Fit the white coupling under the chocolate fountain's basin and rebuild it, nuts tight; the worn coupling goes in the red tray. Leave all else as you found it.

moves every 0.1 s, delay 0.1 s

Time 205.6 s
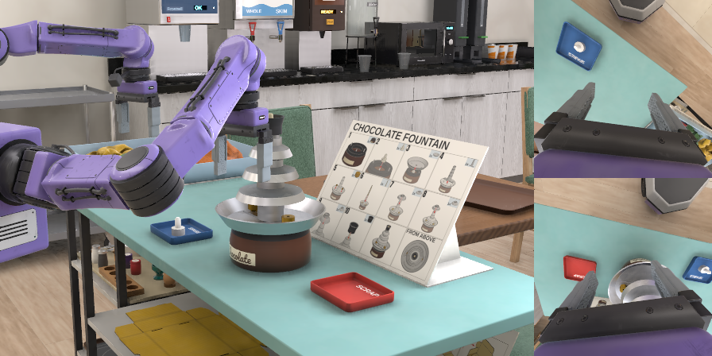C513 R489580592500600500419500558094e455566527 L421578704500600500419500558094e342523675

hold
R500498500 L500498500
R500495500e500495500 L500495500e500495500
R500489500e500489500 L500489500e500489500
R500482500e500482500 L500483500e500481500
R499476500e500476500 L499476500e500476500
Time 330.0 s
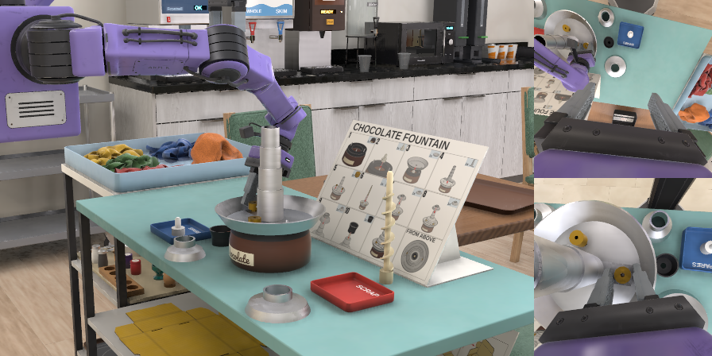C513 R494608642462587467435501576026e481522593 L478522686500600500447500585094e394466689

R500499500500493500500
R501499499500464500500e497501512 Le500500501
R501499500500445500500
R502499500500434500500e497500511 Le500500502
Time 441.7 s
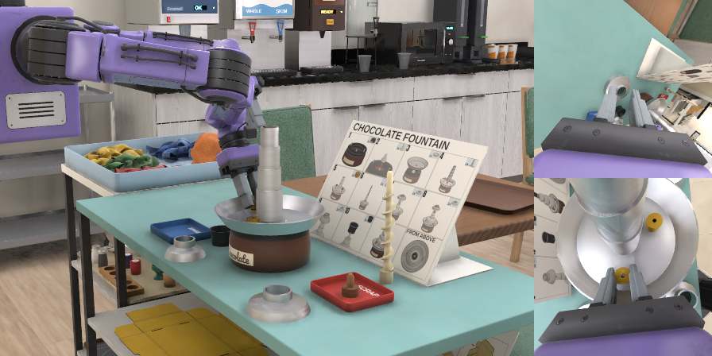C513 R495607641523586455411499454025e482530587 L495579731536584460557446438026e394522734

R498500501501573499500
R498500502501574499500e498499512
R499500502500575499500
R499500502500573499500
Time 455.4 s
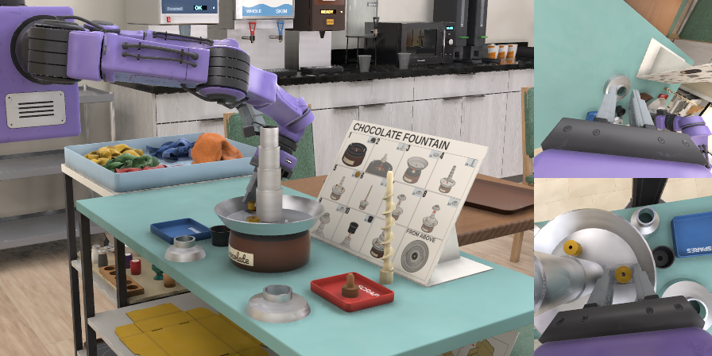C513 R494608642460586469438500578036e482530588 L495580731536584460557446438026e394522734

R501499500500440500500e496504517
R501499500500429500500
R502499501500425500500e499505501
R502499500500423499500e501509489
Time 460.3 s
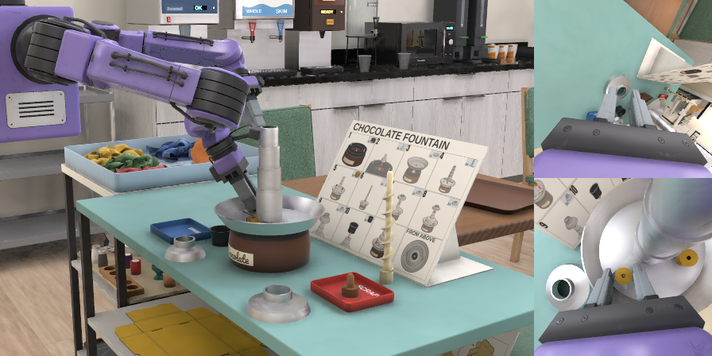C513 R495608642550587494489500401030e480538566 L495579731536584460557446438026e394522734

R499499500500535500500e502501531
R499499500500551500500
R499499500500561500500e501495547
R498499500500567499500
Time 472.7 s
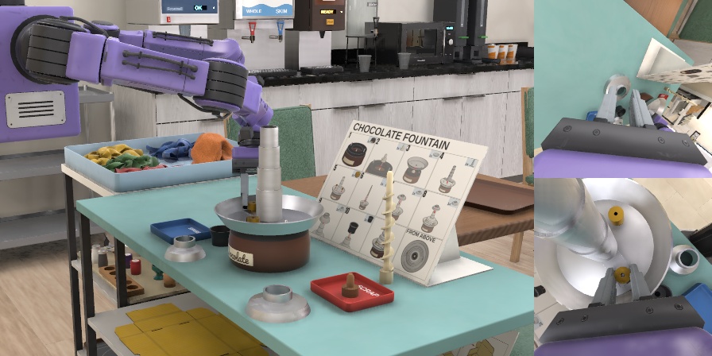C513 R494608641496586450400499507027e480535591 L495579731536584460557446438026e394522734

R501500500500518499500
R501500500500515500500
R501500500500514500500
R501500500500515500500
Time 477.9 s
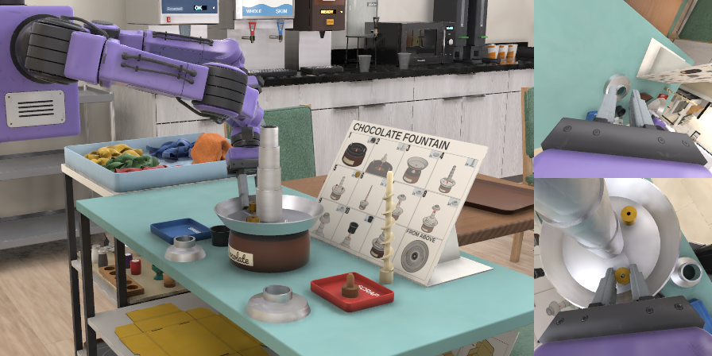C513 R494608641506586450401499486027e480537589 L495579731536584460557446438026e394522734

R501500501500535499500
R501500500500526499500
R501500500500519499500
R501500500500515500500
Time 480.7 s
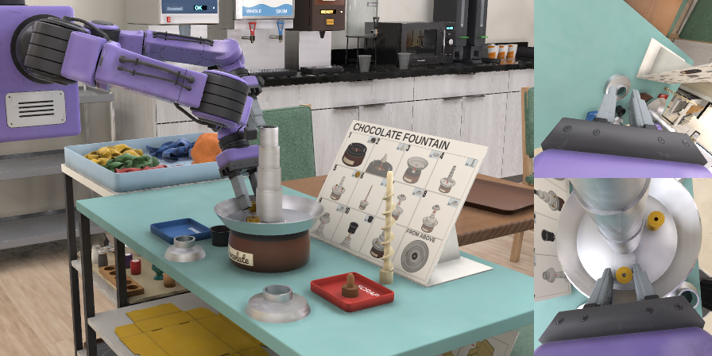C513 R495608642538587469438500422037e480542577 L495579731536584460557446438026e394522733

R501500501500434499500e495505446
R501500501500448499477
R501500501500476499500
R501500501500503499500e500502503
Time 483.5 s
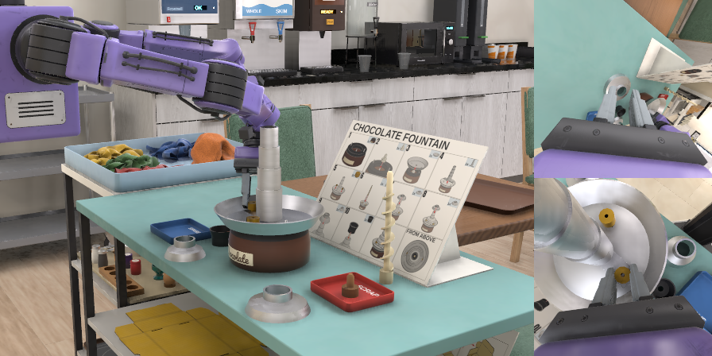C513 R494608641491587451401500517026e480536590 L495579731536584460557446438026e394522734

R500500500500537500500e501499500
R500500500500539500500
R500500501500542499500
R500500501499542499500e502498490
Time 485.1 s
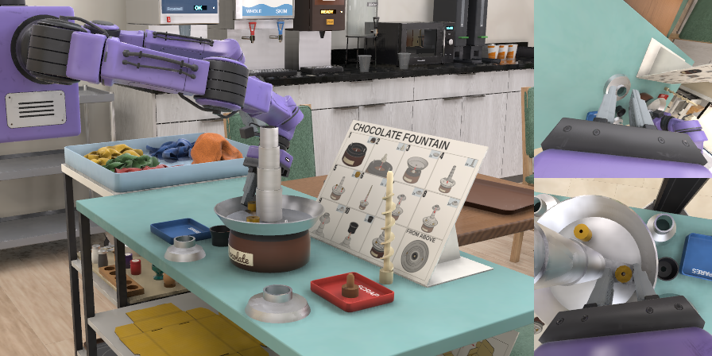C513 R494608642479587455409499542037e480536590 L495580731536584460557446438026e394522734

R502499500499427499500e499511491
R502499500500427499500
R502499501500427500500e500518470
R502499501500427500500
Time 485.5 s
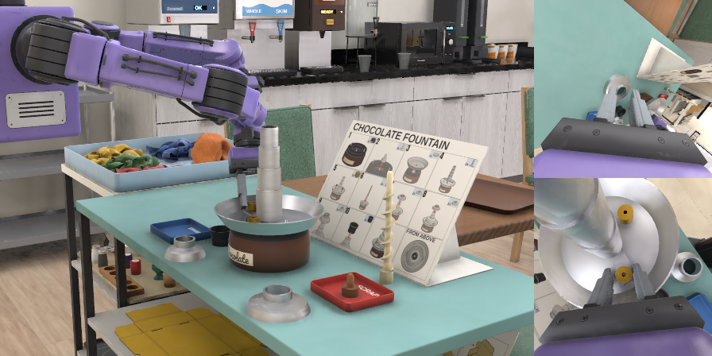C513 R495608642519587454408500462037e480539585 L495580731536584460557446438026e394522734

R502500501500428499500e497519455
R501500501500430499500
R501500501500438499500e495508452
R501500501499449499500
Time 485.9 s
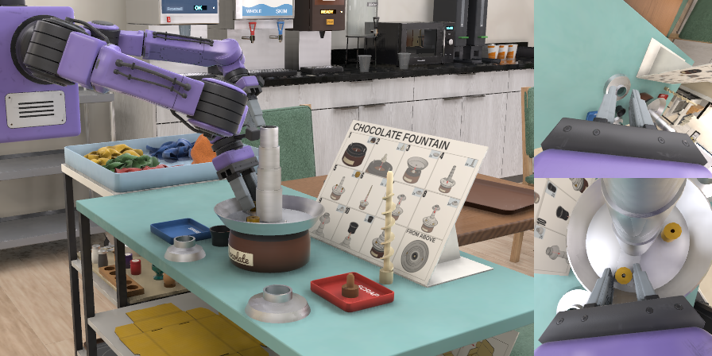C513 R495608642546587481461500408037e479544571 L495579731536584460557446438026e394522734

R501500501499467499500
hold
hold
hold
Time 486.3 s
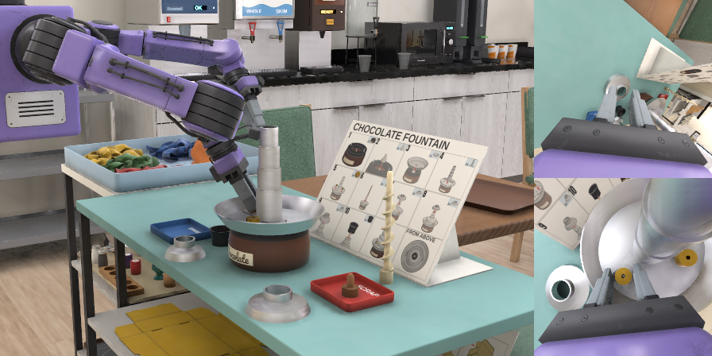C513 R495608642550586494489500401037e478544564 L495579731536584460557446438026e394522734

hold
hold
R500500499500511500477
R499500499500522500500e501505518
R499500500501533500500
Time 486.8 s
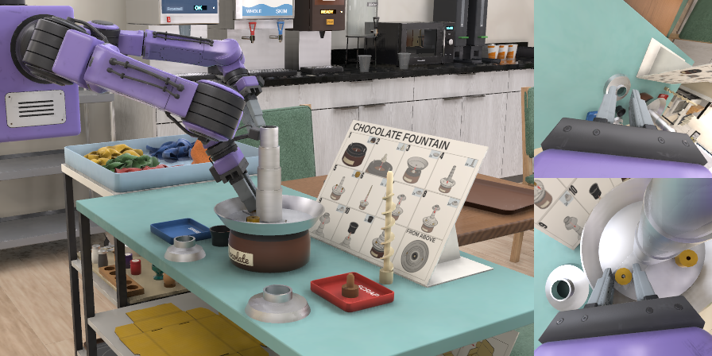C513 R495608642549587492484500401027e479544566 L495579731536584460557446438026e394522734

R499500500500538500500
R500500500500540500500e501500532
R500500500500498500500
hold
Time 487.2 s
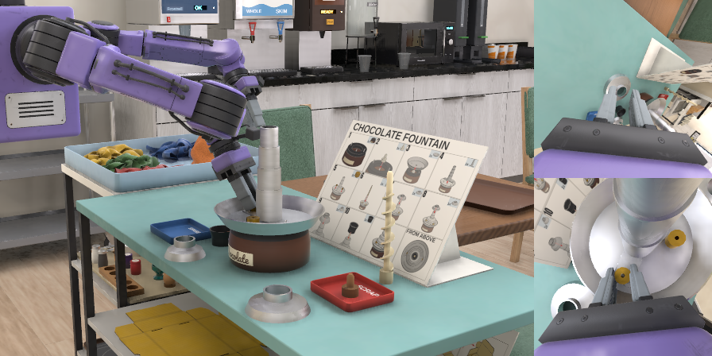C513 R495608642542586473448499415027e479544574 L495579731536584460557446438026e394522734

hold
hold
hold
R500500500500500500515
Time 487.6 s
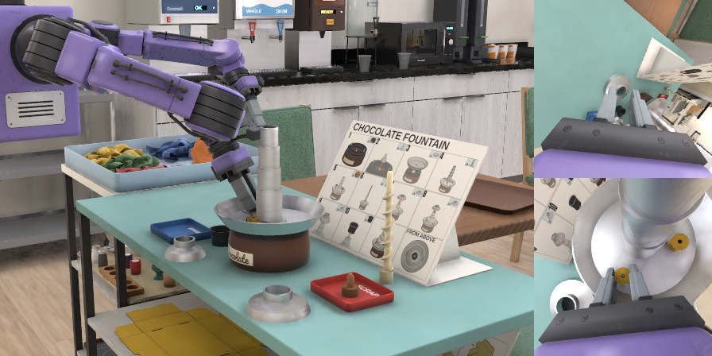C513 R495608642546587481464500407025e479545570 L495579731536584460557446438026e394522734

hold
hold
hold
hold
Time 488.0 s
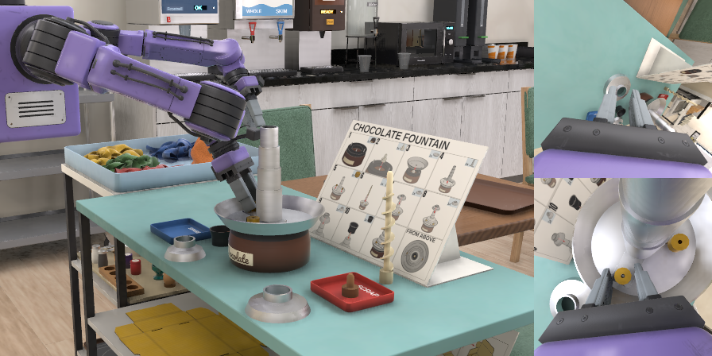C513 R495608642546587481464500407040e479545570 L495579731536584460557446438026e394522734

R497495501
R494489502
R488478504
R481468505501501500500
R472468502504505502500e505486502
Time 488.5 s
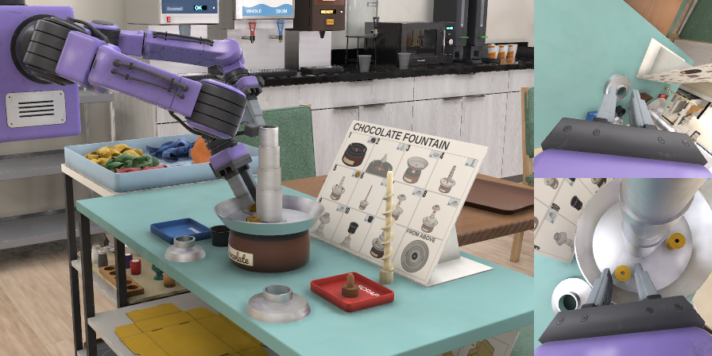C513 R493604643546587482464500407040e480542571 L495579731536584460557446438026e394522734

R465474495508512504500e504487494
R457486484513520508500e501492482
R451495476517526510500e498496471
R450502471520530512500e494499460
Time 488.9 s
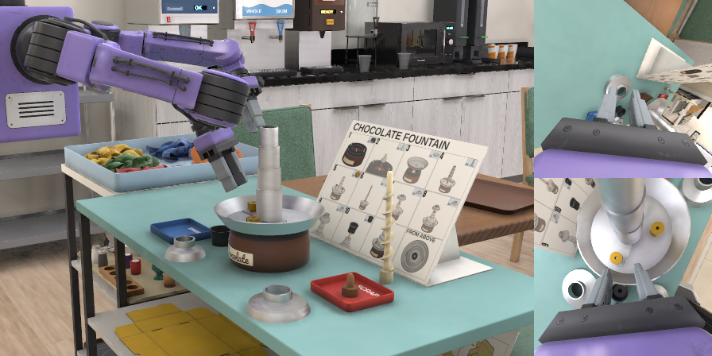C513 R481596641540590485451507413040e480539567 L495580731536584460557446438026e394522734

R451504470522532513500e490501453
R461505471523533513500
R474505472523533513500
R492504474523533513500
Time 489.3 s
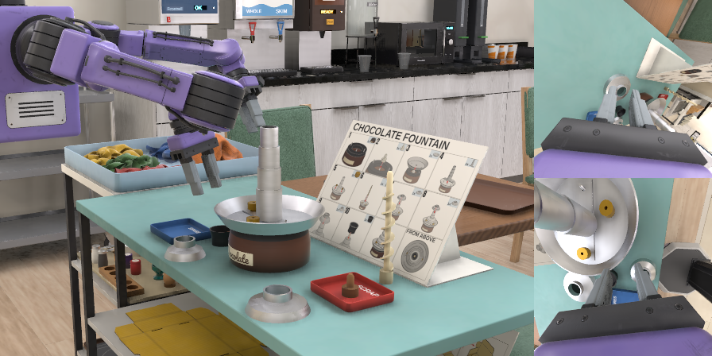C513 R467597632524597497423517438040e477539550 L495580731536584460557446438026e394522734

R508504475523533513500
R527503477523533513500
R542503479523533513500
R555502480522532512500
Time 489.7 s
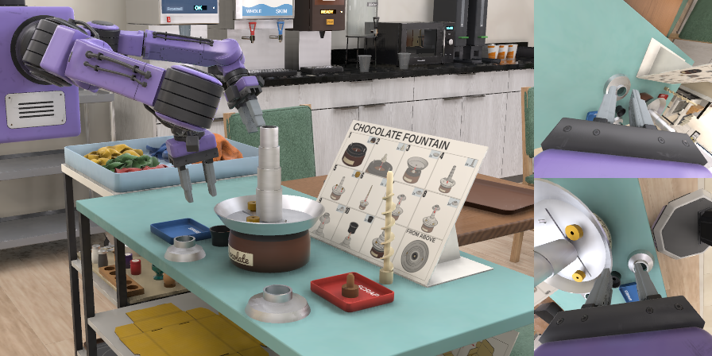C513 R469599624512598516404516476040e467532530 L495579731536584460557446438026e394522734

R561502481522531511500
R558502483520528509500
R550503486517523508500
R534507490512516505500
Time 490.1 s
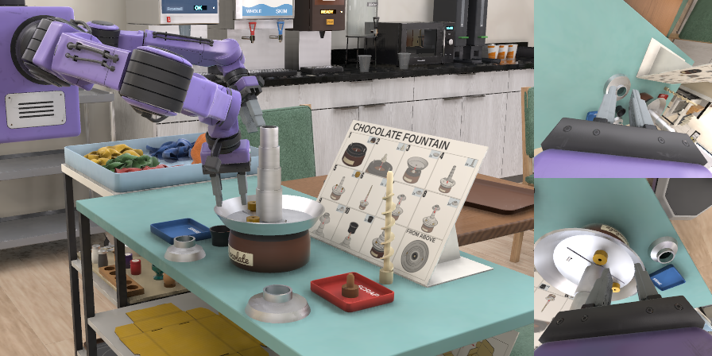C513 R488600618509593535401505512040e459526521 L495579731536584460557446438026e394522734

R520511494
R508510497503504501500
R503507499
hold
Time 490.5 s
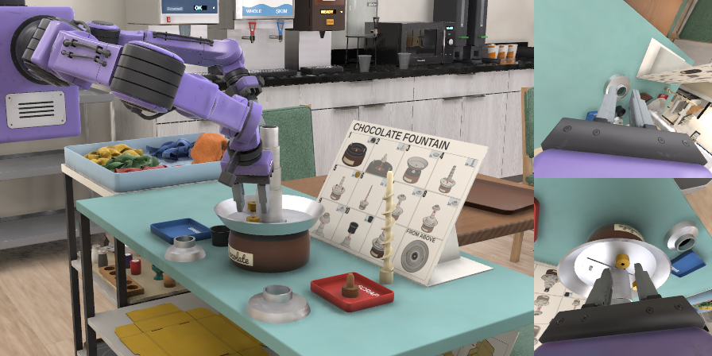C513 R494602616510591541403500522040e458525520 L495579731536584460557446438026e394522734

hold
hold
hold
R499502501
R498504501
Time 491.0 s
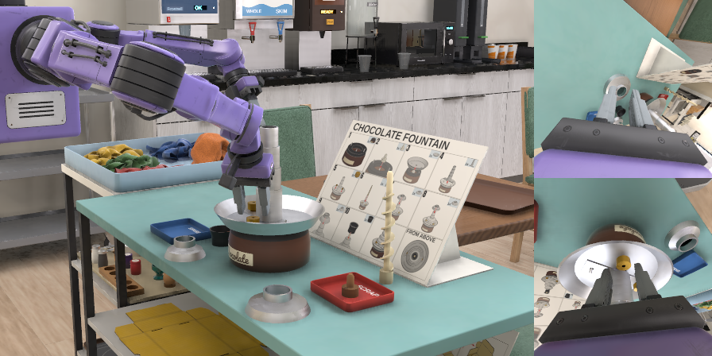C513 R495603616510591541403500523040e458526520 L495579731536584460557446438026e394522734

R498506502
R498507501
R499507501
R500507500
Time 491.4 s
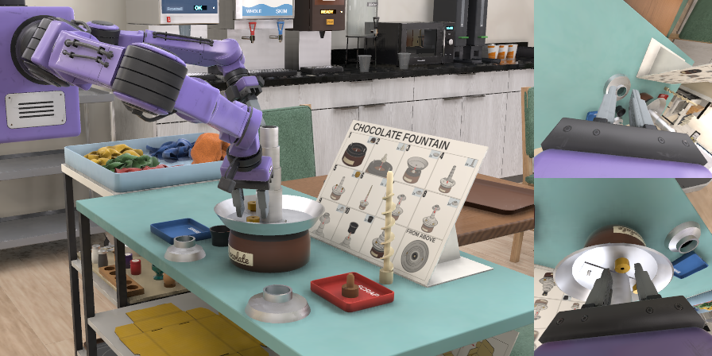C513 R494605616510591541403500523040e459526521 L495579731536584460557446438026e394522734

R500507500
R500508500
R500508501
R500508501
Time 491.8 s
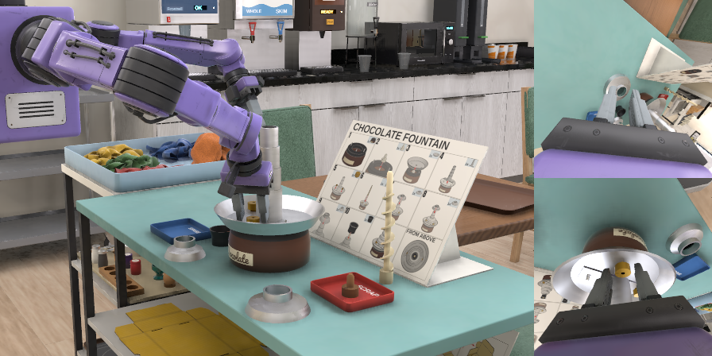C513 R494608616509591541403500523040e459527521 L495579731536584460557446438026e394522734

R500506500
hold
R500502499
hold
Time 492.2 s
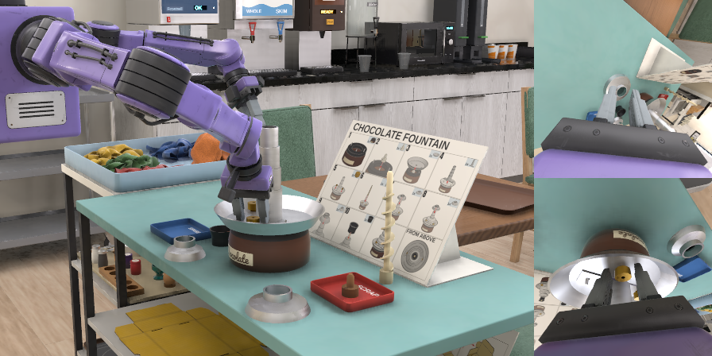C513 R494609616509591541403500523040e460528522 L495579731536584460557446438026e394522734

R500500500499501500478
hold
hold
hold
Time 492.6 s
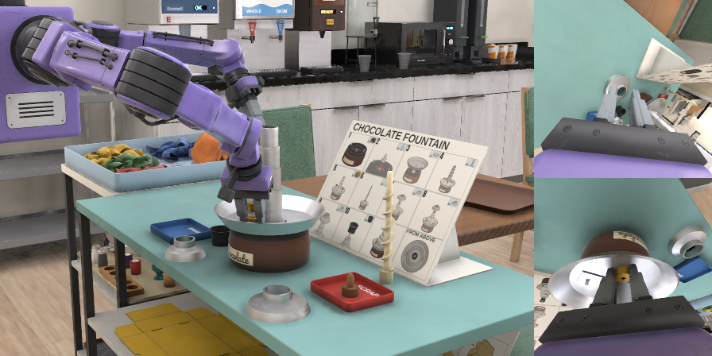C513 R494610616510591540403500523025e460528522 L495579731536584460557446438026e394522734

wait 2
R500494500500499500490
R500487499
R502478496500494500500
R503474492500488500500
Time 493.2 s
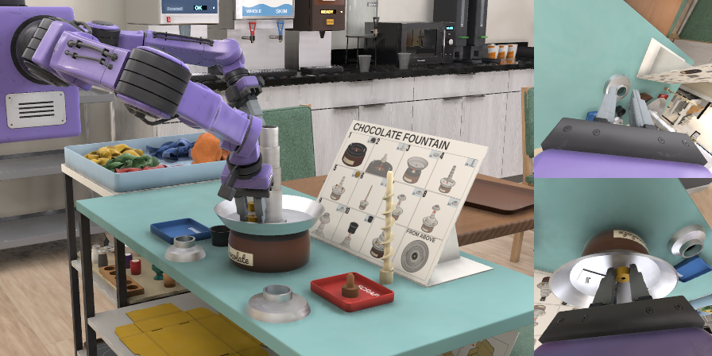C513 R494607616510591541403500523025e459527521 L495579731536584460557446438026e394522734

R506478486500477500500
R509484481500469500500
R512489477500463500500
R514491476501459500500
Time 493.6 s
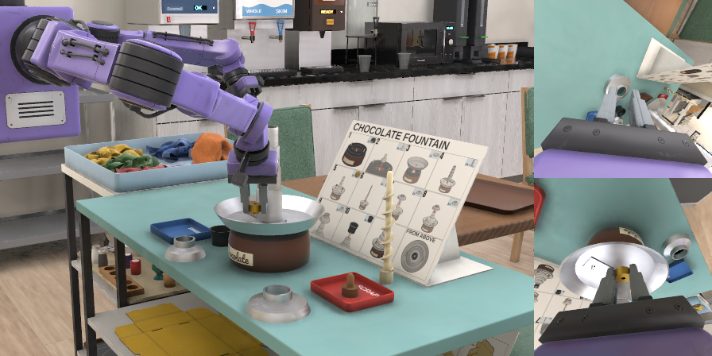C513 R496601612499591541400500498025e457524519 L495579731536584460557446438026e394522734

R514492477500458500500
R513492482500457500500
R512492488500457500500e517512518
R513492495500457500500e520518523
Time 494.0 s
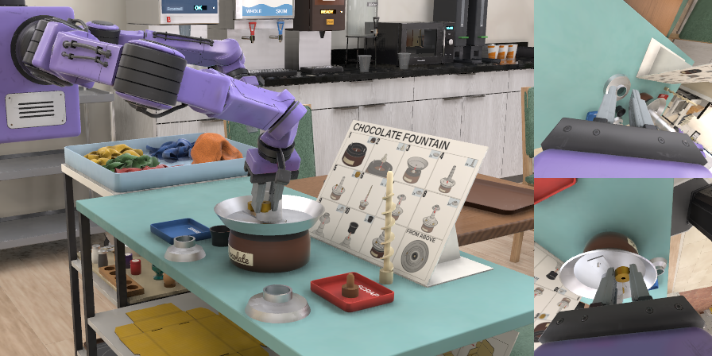C513 R501598604481591537412500453025e461526523 L495579731536584460557446438026e394522734

R513492502500457500500e524520530
R513492508500457500500e526518535
R513492515499457500500
R513492520499457499500
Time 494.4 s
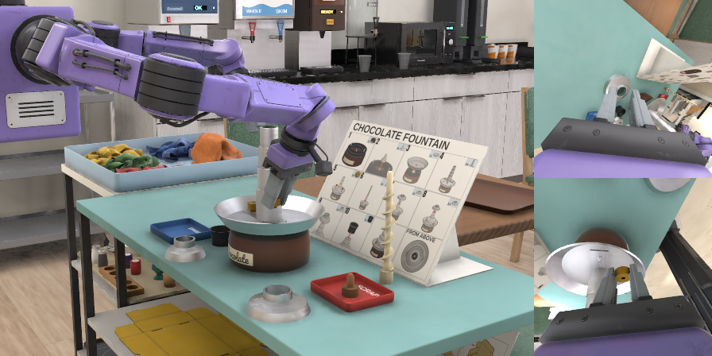C513 R505595605465591524444500417025e469532533 L495579731536584460557446438026e394522734

R513495523499459499500
R512499522500463499500
R510511518500470499500
R507523513500478499500e509514531
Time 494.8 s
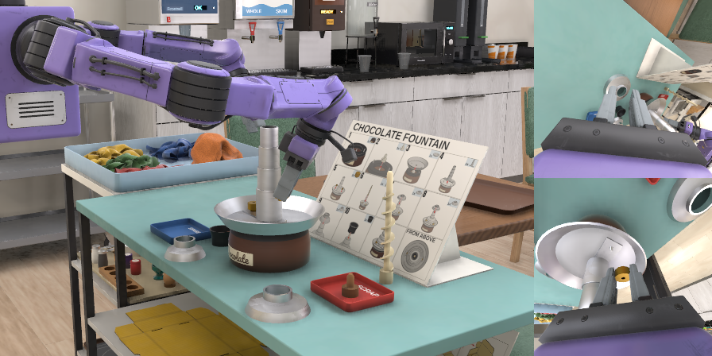C513 R509594612459591506486500401025e477535548 L495580731536584460557446438026e394522734

R504527508499486499500e504516522
R502523504
R501515501
R500508500
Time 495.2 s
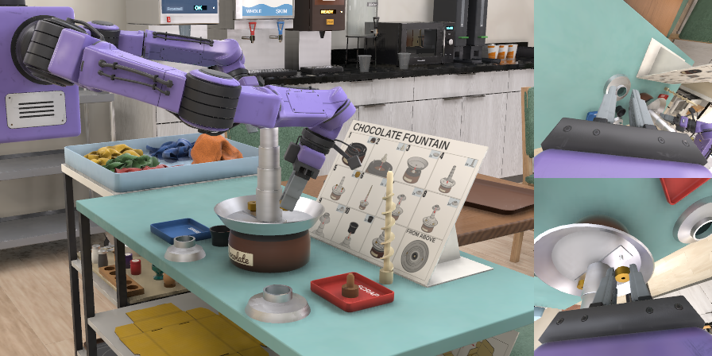C513 R511602614459591499503500400025e478539554 L495580731536584460557446438026e394522734

R499504500
hold
hold
hold
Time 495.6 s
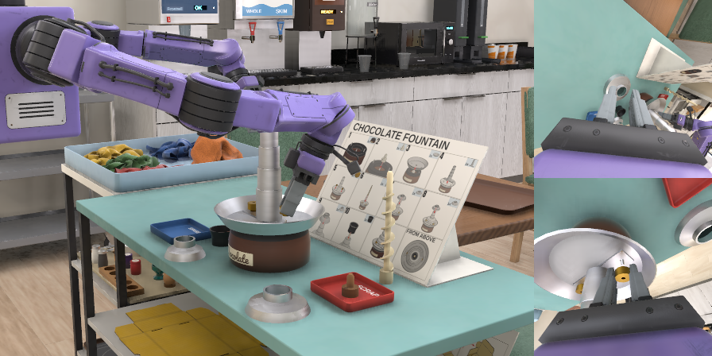C513 R511603614459591499503500400025e478539554 L495579731536584460557446438026e394522734

hold
R501501499
R501503499
R501505499
R500506500
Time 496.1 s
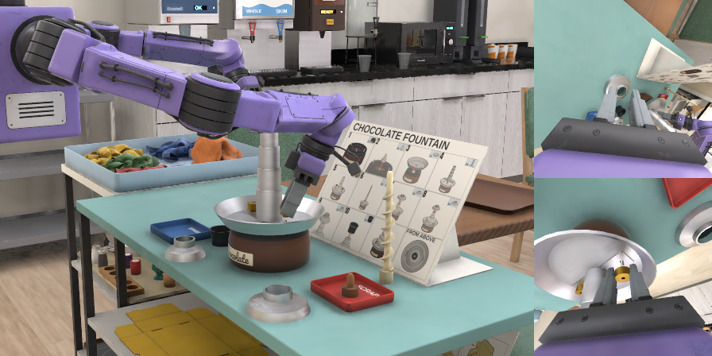C513 R511604614459591499503500400025e478540554 L495579731536584460557446438026e394522734

R500507500
R500507500
R499507500
R500508500
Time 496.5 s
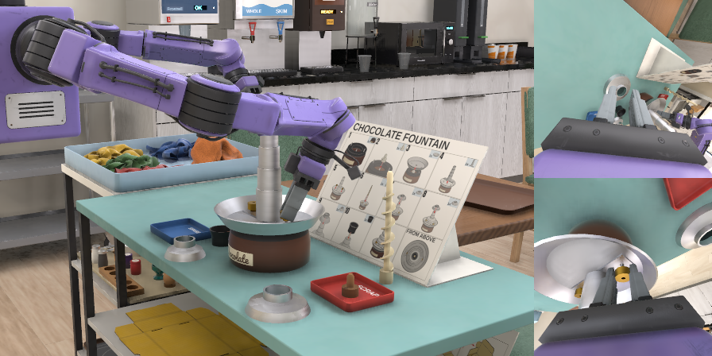C513 R511606614459591499503500400025e477540555 L494579731536584460557446438026e394522734

R500507500
hold
hold
R499500501501512500500
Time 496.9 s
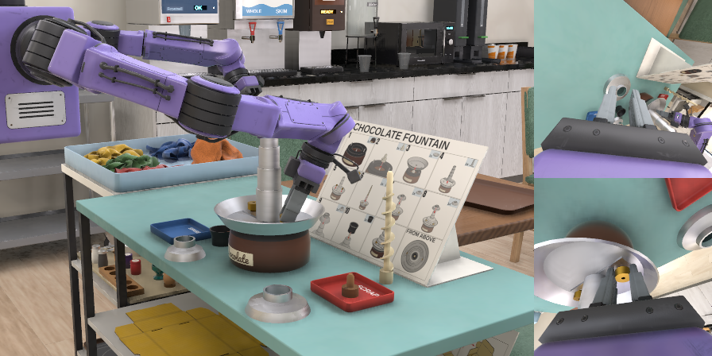C513 R511608614459591499503500400025e477541555 L495579731536584460557446438026e394522734

R498499501501526501500
R498499502501543501500e490496470
R498498502501556500500
R498498503501564500500
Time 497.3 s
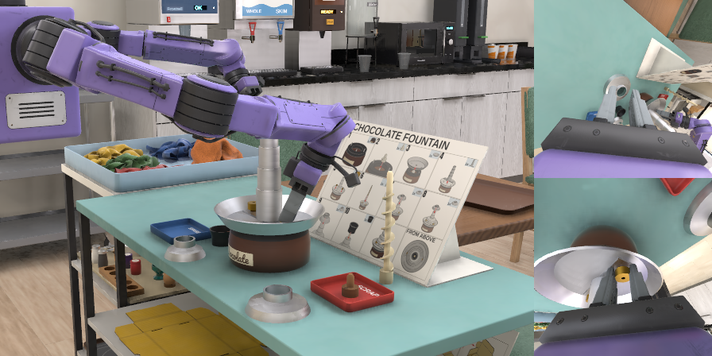C513 R511608614461591515464500407025e475539547 L495579731536584460557446438026e394522734

R498498503501568501500e478487453
R499498503501568501500
R499498503501567501500
R499498503501564501500
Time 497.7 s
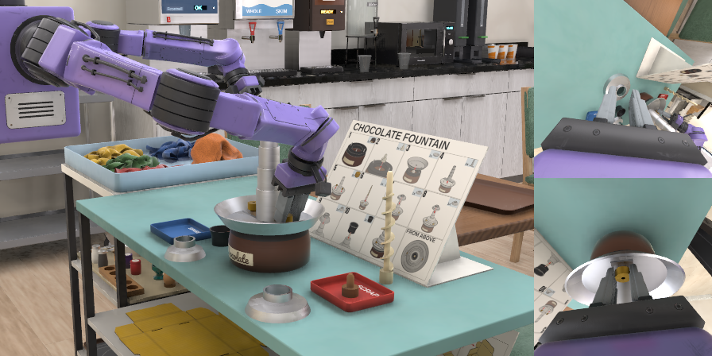C513 R511608614483591537410501457025e468535533 L495579731536584460557446438026e394522734

R500498503501561501500
R500498503502557501500
R501498503502555501500e490495488
R501498502502553500500
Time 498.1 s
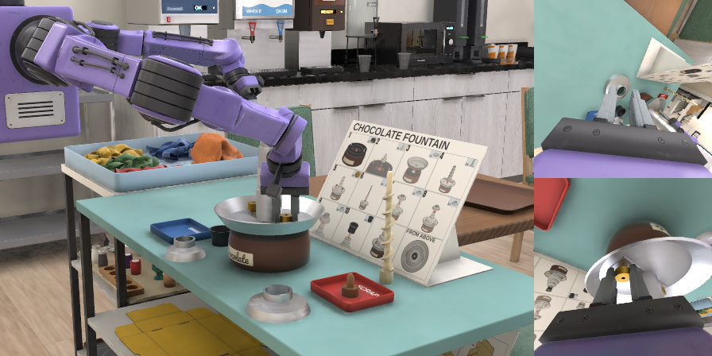C513 R511608614510591540403501523025e463530526 L495579731536584460557446438026e394522734

R501498502502552500500
R501499502502548500500
R501499502502539500511
R501498502502514500500
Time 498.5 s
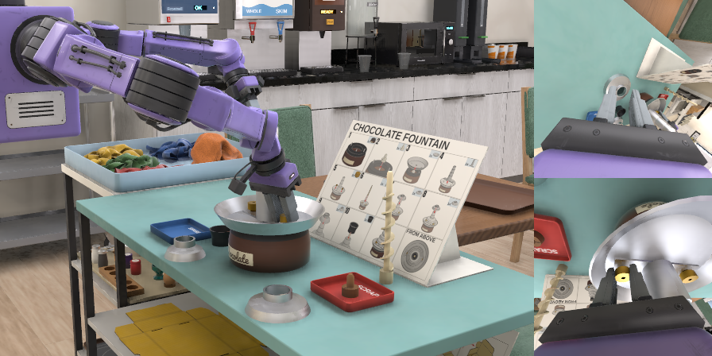C513 R511608615529591529428501570034e463531526 L495579731536584460557446438026e394522734

R501498502501487500500
R500498502500461500500
R498498502500446500500
R497499502501436500500e503503504
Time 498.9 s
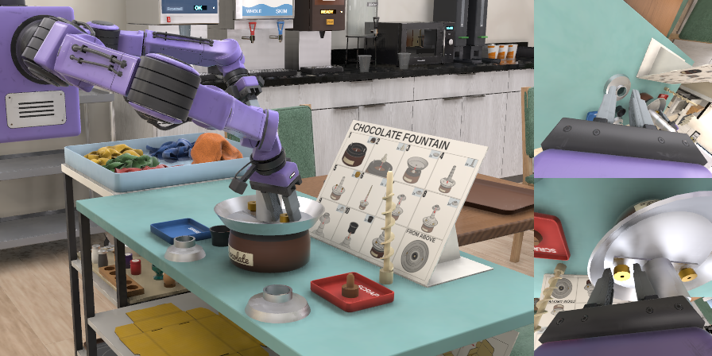C513 R511607615520591536412500548036e463530526 L495579731536584460557446438026e394522734

R497499501501431500500
R497500500501427500500
R498500499501425500500e519520530
R498500499501423500500
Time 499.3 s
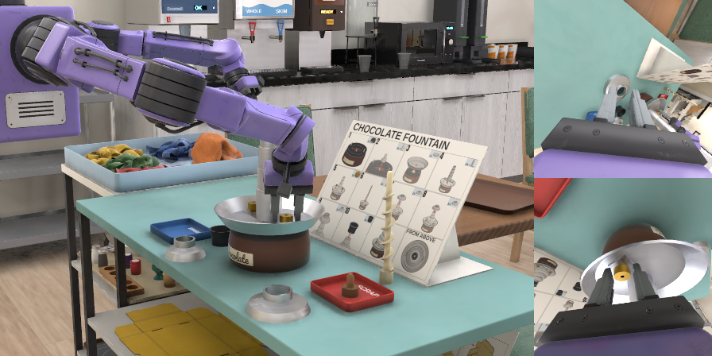C513 R511607615488591539404500472036e467533531 L495579731536584460557446438026e394522734

R499500499501423500500
R498500499501423500500
R499500499500423500500e522514553
R499500498500429500500
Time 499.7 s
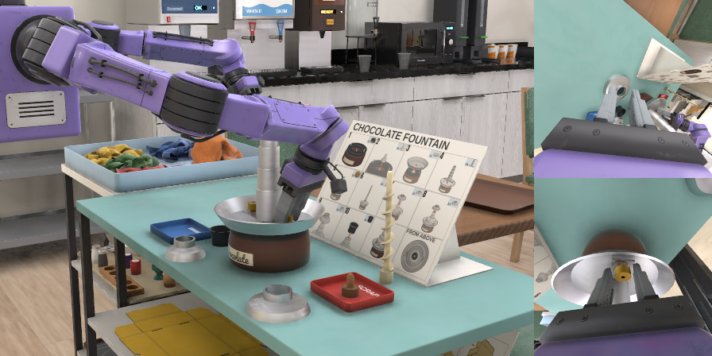C513 R510607615462591518459501409036e474539546 L495579731536584460557446438026e394522734

R500500498499440500481
R500500498499465500500
R500499500499496500500
R500499501500527500500e495499484
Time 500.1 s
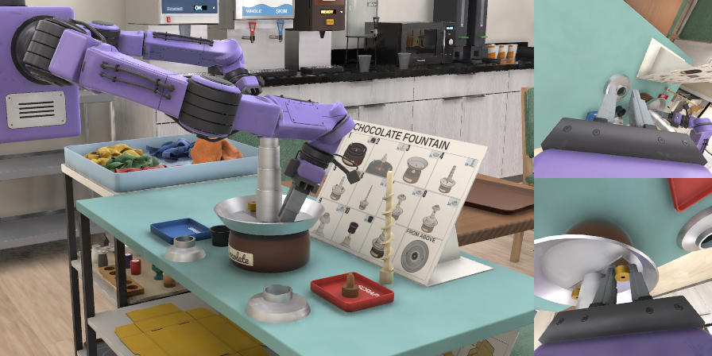C513 R510608614458591498506500400025e478540555 L495579731536584460557446438026e394522734

R500499502500551499500
R500499502500564500500
R500499502499571500500e480489451
R500499502500572500500
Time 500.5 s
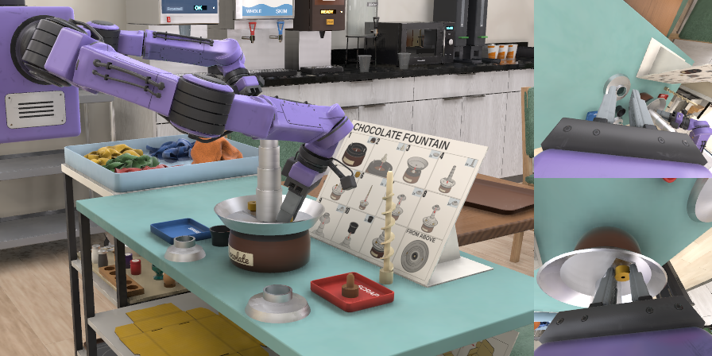C513 R510608615465591523447501415025e473538543 L495579731536584460557446438026e394522734

R500499502500572501500
R500499502500570501500
R500499502500566501500
R501499502501562501500
